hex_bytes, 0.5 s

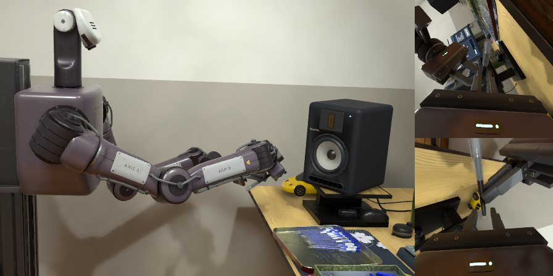R 249 426 1537, 35 47 81, -57 -57 59, 30. L 208 451 1538, 83 5 -55, 28 83 49, 9. Camera 570, 1 21 98, 100 -4 0

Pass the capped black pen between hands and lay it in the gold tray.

80B805807800800800FD97FF800800800800800FFF
